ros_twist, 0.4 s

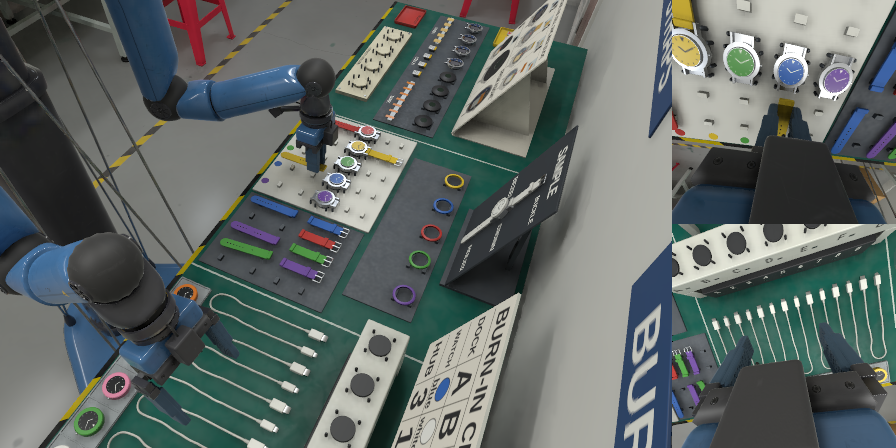R 527 -227 191, 39 0 -92, -2 -100 0, 94. L 372 336 48, 0 -1 -100, 7 -100 1, 19. Camera 796 -383 858, -29 56 -78, 88 48 2

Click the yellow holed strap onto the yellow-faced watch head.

right_twist: {linear: {x: 0.000, y: 0.000, z: 0.000}, angular: {x: 0.00, y: 0.00, z: 0.00}}
right_gripper: {position: 0.094}
left_twist: {linear: {x: -0.007, y: 0.234, z: -0.013}, angular: {x: 0.00, y: 0.00, z: 0.00}}
left_gripper: {position: 0.000}
